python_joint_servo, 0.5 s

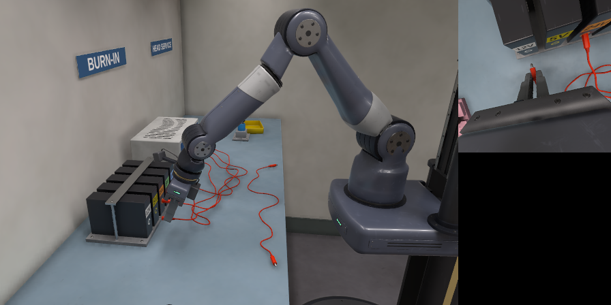R joints -12 50 82 -13 28 27, 622 99 76, 37 -3 -93, -8 -100 0, 10. Torso joints 515. Camera 446 864 557, 3 -93 -37, -100 -3 1
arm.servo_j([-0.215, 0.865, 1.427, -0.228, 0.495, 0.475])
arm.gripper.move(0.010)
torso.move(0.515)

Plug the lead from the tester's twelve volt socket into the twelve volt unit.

arm.servo_j([-0.208, 0.912, 1.373, -0.225, 0.497, 0.479])
arm.gripper.move(0.000)
